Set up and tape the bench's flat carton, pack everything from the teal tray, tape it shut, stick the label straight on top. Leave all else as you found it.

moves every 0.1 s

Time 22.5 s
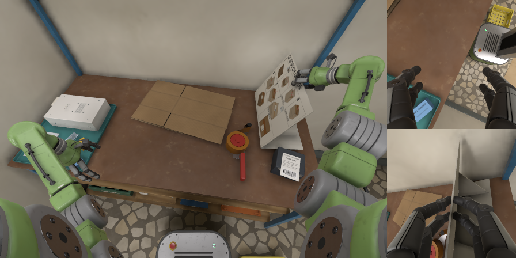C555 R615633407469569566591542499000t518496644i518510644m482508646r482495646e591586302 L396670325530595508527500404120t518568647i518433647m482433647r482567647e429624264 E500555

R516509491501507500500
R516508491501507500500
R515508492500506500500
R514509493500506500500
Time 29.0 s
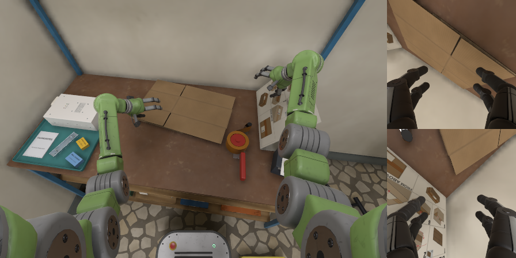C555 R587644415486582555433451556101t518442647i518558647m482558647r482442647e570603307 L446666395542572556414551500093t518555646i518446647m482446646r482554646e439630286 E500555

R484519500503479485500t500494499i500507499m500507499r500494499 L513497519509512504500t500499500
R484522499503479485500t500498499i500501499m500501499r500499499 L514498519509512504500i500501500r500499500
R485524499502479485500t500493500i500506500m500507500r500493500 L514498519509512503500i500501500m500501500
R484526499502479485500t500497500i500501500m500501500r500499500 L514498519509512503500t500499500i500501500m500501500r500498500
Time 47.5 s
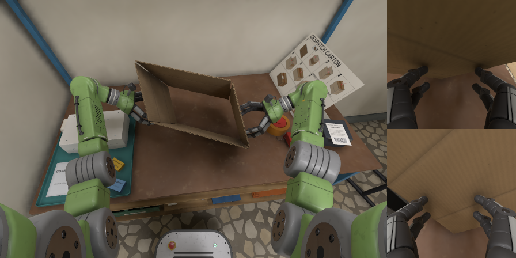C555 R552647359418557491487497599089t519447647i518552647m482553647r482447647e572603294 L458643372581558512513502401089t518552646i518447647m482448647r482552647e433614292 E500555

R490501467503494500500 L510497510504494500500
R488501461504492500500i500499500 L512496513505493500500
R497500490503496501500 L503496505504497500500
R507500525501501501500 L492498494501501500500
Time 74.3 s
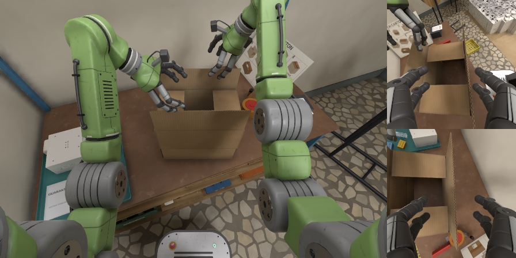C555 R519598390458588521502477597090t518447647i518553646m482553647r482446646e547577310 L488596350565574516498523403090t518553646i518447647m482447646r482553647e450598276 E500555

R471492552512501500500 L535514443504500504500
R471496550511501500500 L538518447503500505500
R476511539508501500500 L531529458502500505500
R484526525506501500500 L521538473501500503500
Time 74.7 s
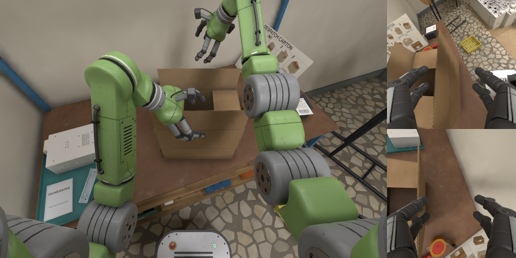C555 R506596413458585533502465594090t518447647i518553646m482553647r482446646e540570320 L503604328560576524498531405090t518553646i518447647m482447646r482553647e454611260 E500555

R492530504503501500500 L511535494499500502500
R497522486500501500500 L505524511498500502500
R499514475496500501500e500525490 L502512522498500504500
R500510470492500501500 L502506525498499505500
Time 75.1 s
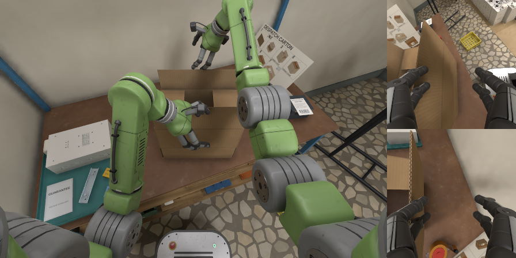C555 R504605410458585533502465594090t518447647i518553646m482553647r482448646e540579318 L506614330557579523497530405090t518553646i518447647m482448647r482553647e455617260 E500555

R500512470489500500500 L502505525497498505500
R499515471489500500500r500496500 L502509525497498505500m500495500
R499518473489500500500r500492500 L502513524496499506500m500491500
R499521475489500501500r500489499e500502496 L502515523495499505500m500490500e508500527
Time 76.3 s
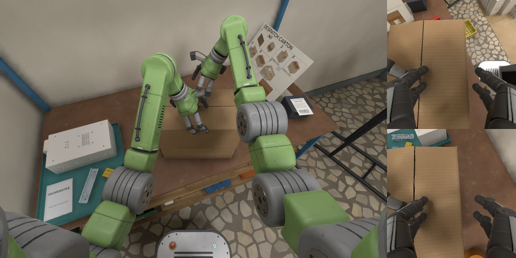C555 R504626390458591502502499600090t518447647i518553646m482553647r482438645e540586313 L507628349545589509497511401090t518553646i518447647m482438646r482553647e461611279 E500555

R501465513511500500500r500497500 L499475480509500498500m500501500
R502464517512501500500r500502501 L498474476508500497500m500505501
R504462521511501500500r500506501 L495472474507501496500m500507501
R508462523510500500500r500508501 L491469474505501496500m500508501e493496484
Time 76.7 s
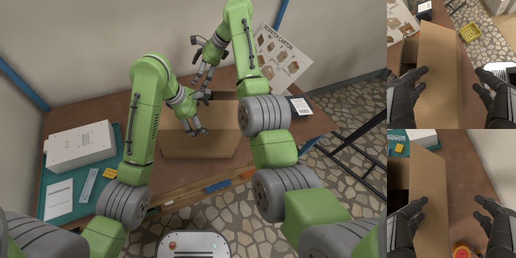C555 R504612397458589515503485599090t518447647i518553646m482553647r482437645e540581315 L506617341549585519498523403090t518553646i518447647m482440646r482553647e459612272 E500555

R512463519507500500500r500508501e502487507 L488469479503501497500m500507500e493491490
R514468513504500500500r500507501e503496508 L487472485501501498500e494485494
R510480506502500500500r500505501 L491482492
L496492496
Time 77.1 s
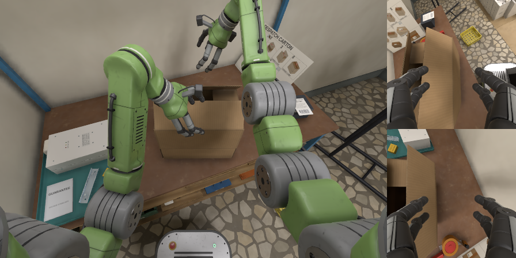C555 R509600404458588521503478597090t518447647i518553646m482553647r482445646e542576320 L501607335552583522498527404090t518553646i518447647m482447646r482553647e456608267 E500555

hold
hold
L500500498
hold
hold
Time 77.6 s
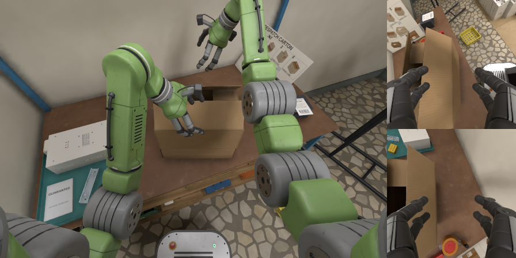C555 R509600404458588521503478597090t518447647i518553646m482553647r482446647e542576320 L501606335552583521497526404090t518553646i518447647m482447646r482553647e456608267 E500555

Re500487494
R500499498
hold
hold
hold
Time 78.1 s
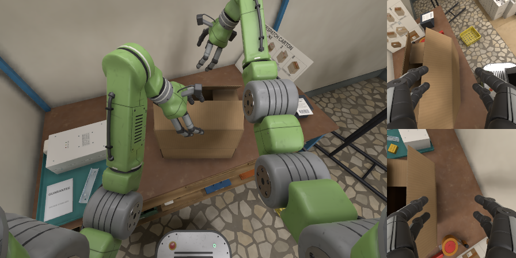C555 R509600404458588521503478597090t518447647i518553646m482553647r482446647e542574319 L501606335552583521497526404090t518553646i518447647m482447646r482553647e456608267 E500555

B501499505
B503498517
B506496535
B509494552
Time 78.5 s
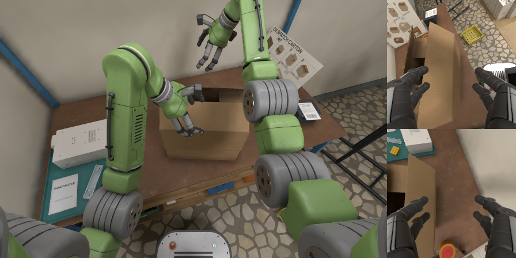C555 R509599404458588521503478597090t518447647i518553646m482553647r482446647e543574319 L501606335551583521497526404090t518553646i518447647m482447646r482553647e456608268 E500555

B512492563
B513492567
B512493563
B509494553
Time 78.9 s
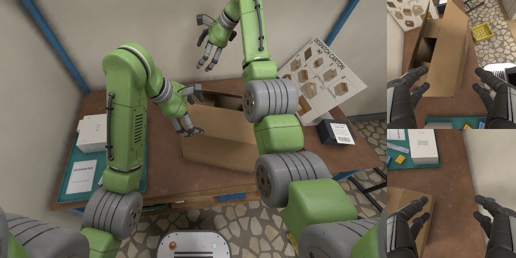C556 R509600403458588521503478598090t518447647i518553646m482553647r482446647e543574317 L501606335552583521497526403090t518553646i518447647m482447646r482553647e457607267 E500555

B506496537
B503498518
hold
hold
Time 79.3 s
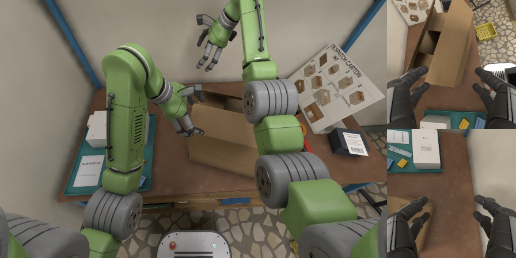C555 R509599403458588521502478597090t518447647i518553646m482553647r482446647e542574319 L501606335552583521497526404090t518553646i518447647m482447646r482553647e456608267 E500555

hold
hold
hold
hold
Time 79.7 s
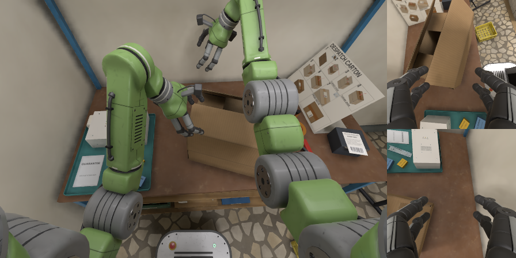C555 R509600404458588521503478597090t518447647i518553646m482553647r482446647e542574319 L501606335552583521497526404090t518553646i518447647m482447646r482553647e456608267 E500555

hold
hold
R513501502502496497500i500498500m500499500r500501500
R528503506505492494500t500505500i500491500m500492500r500508500
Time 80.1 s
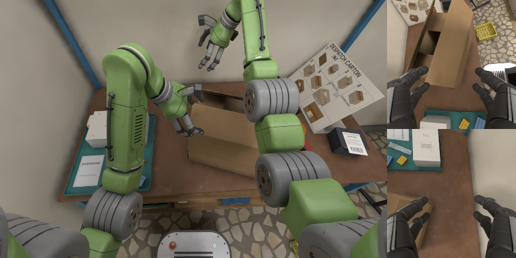C555 R511600404459589521500477597089t518447647i518553646m482553647r482447647e543574320 L501606335552583521497526404090t518553646i518447647m482447646r482553647e456608267 E500555

R544508507507487491500t500501500i500497500m500499500r500502500
R554513504508484489500t500503500i500496500m500496500r500504500
R559517499508482487500t500502500m500498500r500503500
R559519494507482487500t500503500i500496500m500496500r500504500
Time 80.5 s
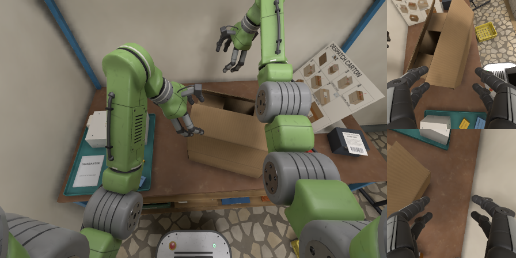C555 R531605406467592523476469592081t518451647i518547646m482548647r482452647e550577320 L501606335552583521497526404090t518553646i518447647m482447646r482553647e456608267 E500555

R557521490505481488500t500503500m500496500r500504500
R556523487504481488500t500504500i500495500m500496500r500505500
R555524484503482488500m500496500e521523494 Le500499502
R554525483502482488500t500503500i500495500m500495500r500505500
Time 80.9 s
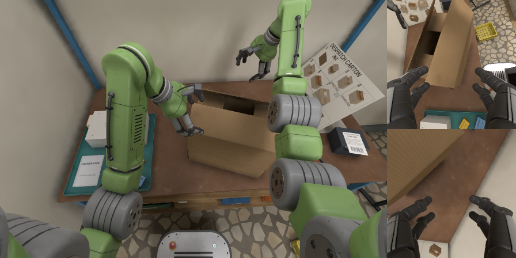C555 R558615401478595521445470578071t518455647i518542646m482543647r482457647e559584318 L501606335552583521497526404090t518553646i518447647m482447646r482553647e456607267 E500555

R553526481501481489500t500503500i500497500
R552525480501481490500t500504500i500496500m500495500r500505500
R551527477500482491500t500505500
R550527476499482491500t500505500i500496500m500495500r500505500
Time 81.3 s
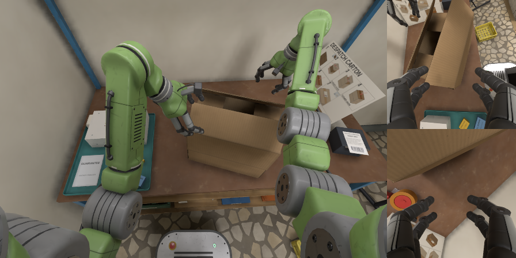C555 R579626393486597518423478559062t518460647i518538646m482538647r482462647e568593313 L501605335552583521497526404090t518553646i518447647m482447646r482553647e456606267 E500555

R548528475498482491500t500505500
R548529474498482492500t500504499i500494499m500494499r500506499
R547529473498482493500t500512498i500482497m500482497r500518497
R546529472498483493500t500504500i500496500m500496500r500504500
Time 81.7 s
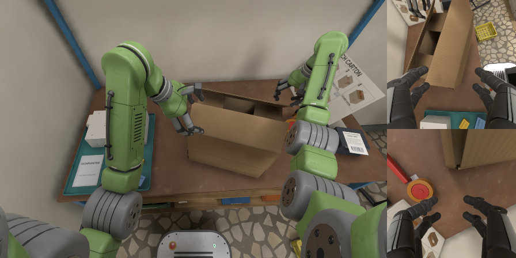C555 R600639383492599512408488538042t518469646i518527645m482527645r482473645e575601308 L501605335552583521497526404090t518553646i518447647m482447646r482553647e456607267 E500555

R545529470497483494500t500504500i500495500m500495500r500505500
R544530469496483495500t500500501i500504502m500504501r500496501
R543530467496483495500i500502501
R541530466496484495500t500502501i500500501m500501501r500499501
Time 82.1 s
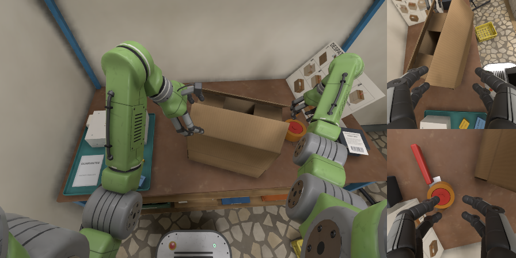C555 R618651370497600506401496515043t518470647i518529647m482529646r482472646e582608302 L501605335552583521497526404090t518553646i518447647m482447646r482553647e456607267 E500555

R539531464496485496500t500502499i500496499m500496499r500504499
R535531464496486497500t500506499i500490498m500489498r500511498
R529526467497488498500t500502500i500498500m500498500r500502500
R521519475498491498500t500500501i500502501m500502501r500497501
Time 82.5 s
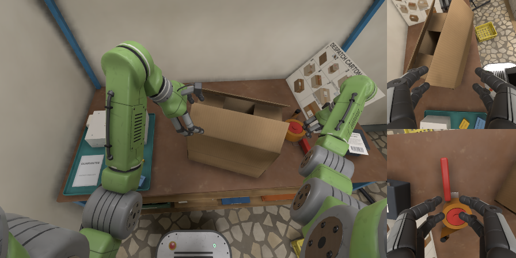C555 R631663358499600501400499498032t518475646i518523645m482522645r482478645e587614296 L501605335552583521497526404090t518553646i518447647m482447646r482553647e456607267 E500555

R511509486
R503503494499498499500
Rr500499500
hold
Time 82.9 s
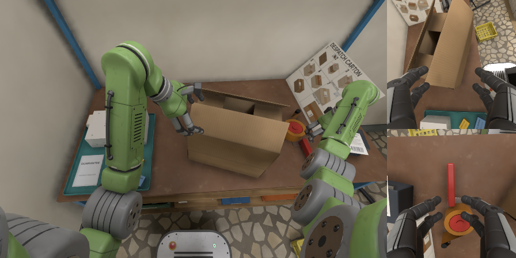C555 R634665355500600500400500493038t518473647i518527647m482526647r482473647e588615294 L501605335552583521497526404090t518553646i518447647m482447646r482553647e456607268 E500555

hold
hold
R498498500
hold
hold
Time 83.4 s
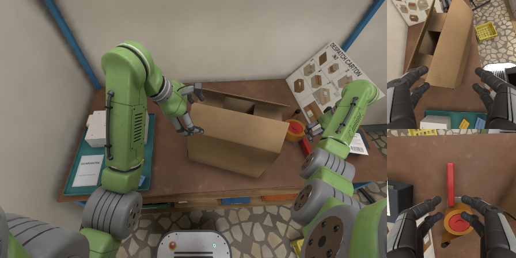C555 R634665355500600500400500493038t518473647i518527647m482526647r482473646e588615294 L501605335551583521497526404090t518553646i518447647m482447646r482553647e456607268 E500555

hold
R499507499
R500516499501500500500
R500527499
R500531500
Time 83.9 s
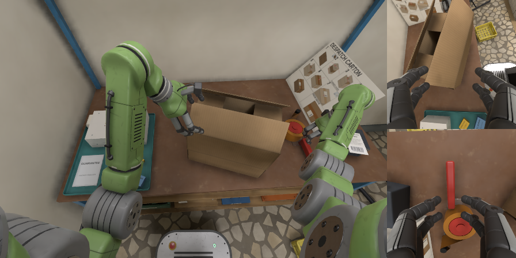C555 R634672355500600500400500493038t518473647i518527647m482526647r482473646e588616294 L501605335552583521497526404090t518553646i518447647m482447646r482553647e456607268 E500555

R499531499
R499527499
R499524499
R499521499
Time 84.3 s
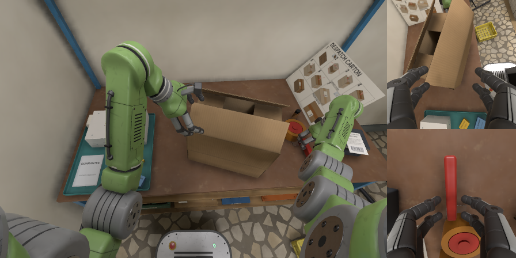C555 R634684355499600500400499493038t518473647i518527647m482526647r482473646e588617294 L501605335552583521497526404090t518553646i518447647m482447646r482553647e456607267 E500555

R499514498
hold
hold
Rt500504500i500497500m500497500r500503500
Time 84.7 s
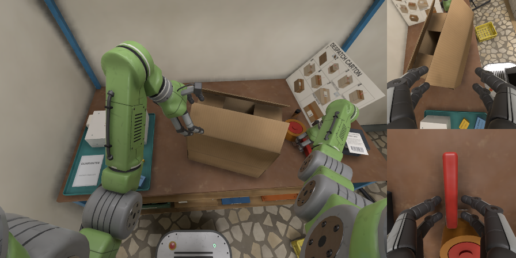C555 R635687355500600500400500494038t518473647i518527647m482526647r482473646e588617294 L501605335552583521497526404090t518553646i518447647m482447646r482553647e456607267 E500555

Rt500506500i500495500m500495500r500505500
Rt500506500i500495500m500495500
Rt500506500i500495500m500495500r500505500
Rt500506500i500495500m500495500r500505500
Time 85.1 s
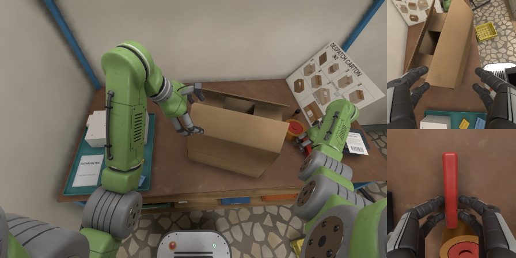C555 R635687355500600500400500494024t518481647i518521647m482521647r482479646e588617294 L501605335552583521497526404090t518553646i518447647m482447646r482553647e456607267 E500555

Rt500506500i500495500m500495500r500505500
Rt500501500i500495500m500495500r500505500
Ri500499500m500499500r500505500
Rr500502500
Rt500512496i500487495m500487495r500512495
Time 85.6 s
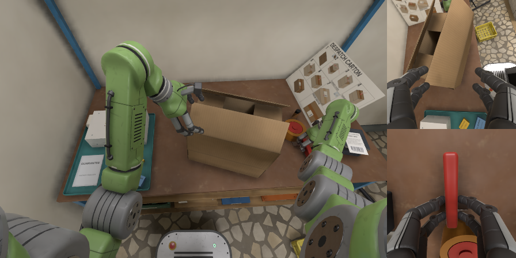C555 R635687355500600500400500494020t518482647i518519647m482518647r482483647e588617294 L501605335552583521497526404090t518553646i518447647m482447646r482553647e456607268 E500555

Rt500520491i500474488m500474488r500524488
Rt500526487i500465481m500466481r500533482
Ri500466482r500531483
Rt500524488m500467482
R499496500m500467483
R499485500
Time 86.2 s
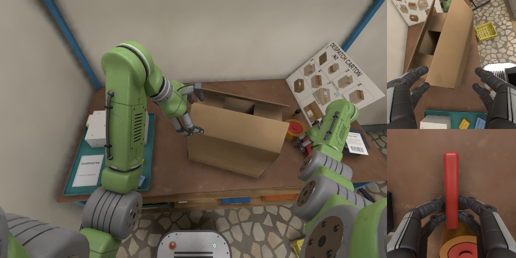C555 R634688355500600500400500493016t518485646i518517646m482516646r482485646e588617293 L501605335551583521497526404090t518553646i518447647m482447646r482553647e456607267 E500555

R499473499
R499465499
R499462499
R499466499
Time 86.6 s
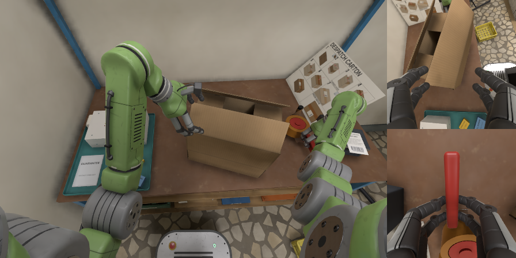C555 R634676355500600500400500493015t518486646i518517646m482517647r482485646e587617293 L501605335551583521497526403090t518553646i518447647m482447646r482553647e455606267 E500555

R500474499
R500485499
hold
hold
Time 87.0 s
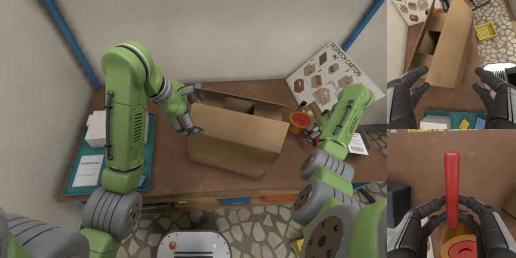C555 R634670355500600499400500493015t518486646i518517646m482517647r482485646e587616294 L501605335551583521497526404090t518553646i518447647m482447646r482553647e456607267 E500555

hold
B500501499
R499497499502500500500t500523489m500466481 B496506492
B491517480
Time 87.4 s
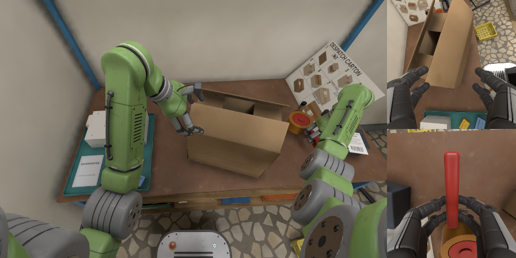C555 R634670355500600499400500493015t518486646i518517646m482517647r482485646e587616293 L501605335551583521497526404090t518553646i518447647m482447646r482553647e455607267 E500555

B484529465
B479541451
R494493496 B474550441
B471556434
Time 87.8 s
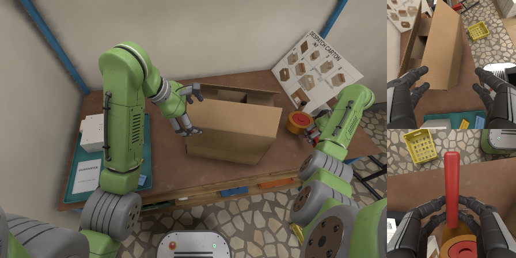C556 R633670354500600500400500493015t518486646i518517646m482516647r482485646e584616288 L499605334551583521497526403090t518553646i518447647m482447646r482553647e452606265 E500555

B470558430
B471558431
B473555435
B476548443
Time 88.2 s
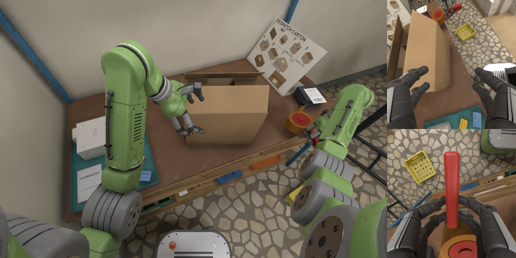C555 R634670356500600500400500494015t518486646i518517646m482516647r482485646e586616291 L501605336552583521497526404090t518553646i518447647m482447646r482553647e454607268 E500555

B481538453
B486527467
B492514482
hold
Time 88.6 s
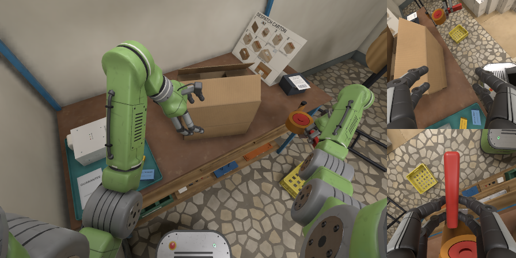C555 R635669356501600500400501494015t518486646i518517646m482517647r482485646e589616294 L501605336552583521497526404090t518553646i518447647m482447646r482553647e457607269 E500555

hold
R502500500501500501500
hold
hold
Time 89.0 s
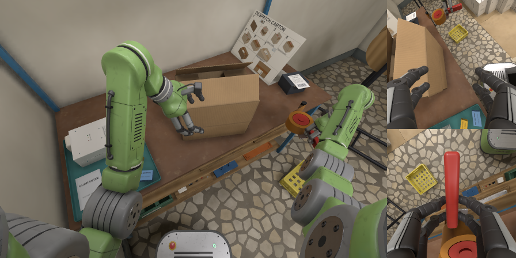C556 R634671355500600500400500493015t518486646i518517646m482516647r482485646e587616293 L501606335551583521497526403090t518553646i518447647m482447646r482553647e455606267 E500555

R497495498502500500500
hold
hold
hold
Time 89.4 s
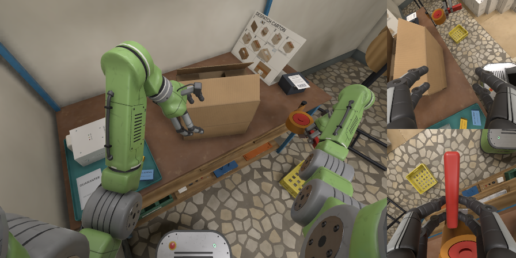C555 R635670355500600500400500493015t518486646i518517646m482516647r482485646e588616294 L501605335552583521497526404090t518553646i518447647m482447646r482553647e456607268 E500555

hold
R498491504506510503500 L496499507
R496485509510520507500 L492498515499500499500e501499519
R497482512512526509500 L491498520
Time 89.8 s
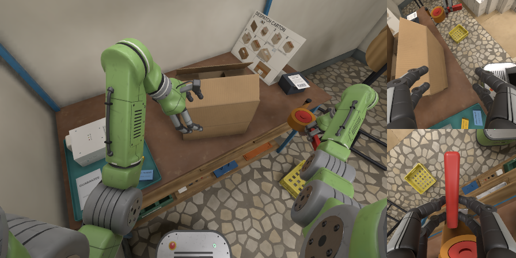C555 R634668357496600507400496507015t518486646i518517646m482516647r482485646e588615293 L500605338552583520497525403090t518553646i518447647m482447646r482553647e455606271 E500555

R497484512511526510500 L492498521499499500500t500501500
R497484512511526510500 L492498520499499500500
R497483512511525511500 L492497519499499499500
R497484511510525512500 L491497519499499499500
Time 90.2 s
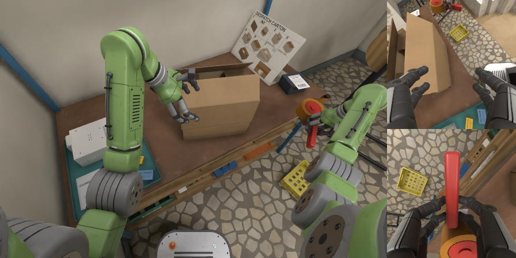C555 R633662363488597523411479540015t518486646i518517646m482516647r482485646e590615291 L497605347552583519498523403091t518554646i518447647m482447646r482553647e455604278 E500555

R497484511509525513500 L491497519499499499500i500499500m500499500r500501500
R497484512508524513500 L490497519499499499500
R497484511508524514500 L490498520499499499500
R497484511508523515500e502502496 L490497519498499499500e497488515
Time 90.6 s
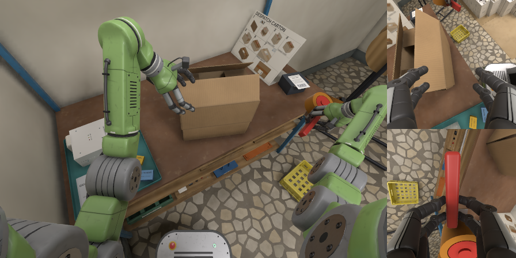C555 R632657368481591536432461562015t518486646i518517646m482516647r482485646e592614289 L494604355553583517499521402091t518554646i518447647m482446646r482553647e454600285 E500555

R496484511508523516500e502503497 L490496519i500499500r500501500e496485514
R496484511507522516500 L489496518499499499500
R497485511506522517500 L489496518499499499500
R497485511506522518500e501501498 L488496518498498498500e495487515
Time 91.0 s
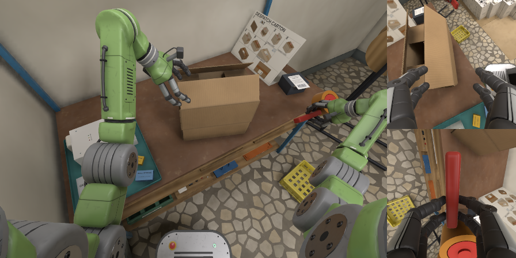C555 R630651374474581552471442576015t518486646i518517646m482516647r482484646e593615287 L490603364554583515500517402092t518554646i518446647m482446646r482554647e452595291 E500555

R497484512506521518500 L488496519t500501500m500499500
R496485511505520518500t500522490m500467480r500532483 L488496518499499498500
R496485511505520519500 L488496518498499498500
R497485511505520520500 L488495518498498498500
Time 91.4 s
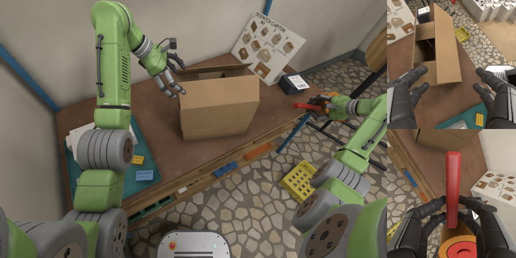C555 R629646380471570565512435575016t519486646i518517646m482515646r482484646e593616286 L486602372556582513502514401093t518554646i518446647m482446646r482554647e450590297 E500555

R497485511504519521500 L488495518498498498500t500501500i500499500m500499500r500501500
R496486510504518521500 L487495517498498498500
R496485511504517521500 L487494516499498498500m500499500r500502500
R496485511503516522500 L486494516499498498500i500499500
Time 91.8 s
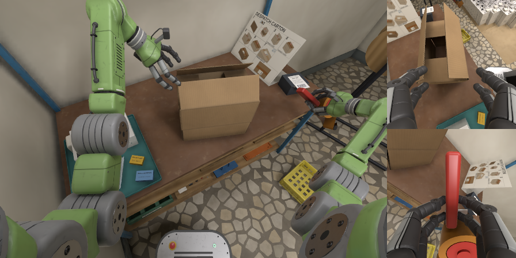C555 R628641386469557576550442564016t519485646i518517646m482515646r482484646e592617284 L481601380558581511505510401094t518555646i518445647m482445646r482555647e447584303 E500555

R497485511503516523500 L486493516498498497500t500501500m500499500
R496486511503516523500 L486493516498498497500i500499500
R496486511503515523500 L485492515498497497500i500499500m500499500
R496486511503514524500 L484492513498497497500i500499500m500499500
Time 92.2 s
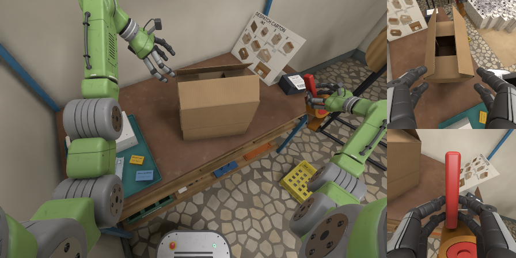C556 R627636391470544584579463548016t519485646i518517646m482515646r482484646e591618284 L476598387560579510508506400095t518556646i518445647m482444647r482556647e444578310 E500555

R496485511503513525500 L483491511498497496500t500501500i500498500r500501500
R496486511502512525500 L482490506498497496500m500499500
R496485511502512525500 L482489500497496495500t500502500m500498500r500502500
R495486510502512525500 L487494497498496496500
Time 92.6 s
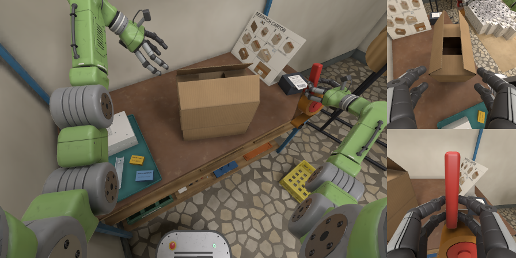C556 R627630397471531591595495532016t518485646i518517646m482516646r482484646e590618284 L470594391565576509512501401098t518557646i518443647m482443647r482557647e439573312 E500555

R495486510503511526500 L495501497499498497500t500502500i500498500m500498500r500502500
R496486511503510526500 L504508499
R497487511502509527500 L511513500t500502500i500498500m500498500r500502500e505514503
R496487511502509527500 L514515500t500501500e507517503
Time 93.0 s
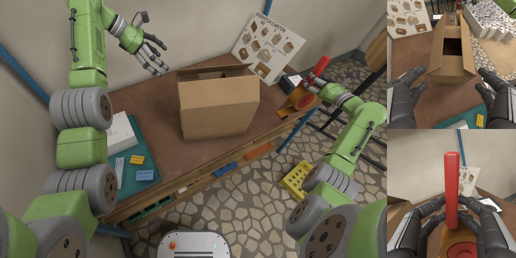C555 R626625402476518595594530518016t518485646i518517646m482516646r482484646e588619285 L471597391566574509514500401102t518559646i518441647m482442647r482558647e440576312 E500555

R496486511503508527500 L513515500t500502500i500498500m500498500r500502500
R495485511503507527500 L513514500t500501500
R495485511503507527500 L512515499t500502500i500498500m500498500r500502500
R495486511503507528500 L512515500t500501500
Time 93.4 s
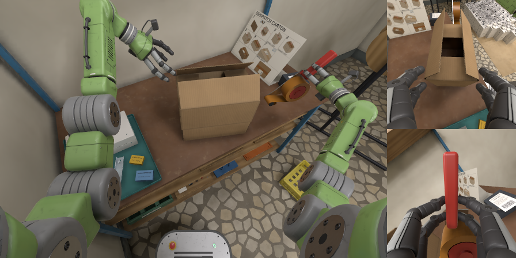C556 R624619407481506598576564511016t518485647i518517646m482516646r482485646e586619286 L477603392566574509514500401105t518561646i518440647m482440647r482560647e442581312 E500555

R496487510503506526500 L512514500
R497491506502504517500 L508508499
R498495501501502507500 L502502498500499500500
hold
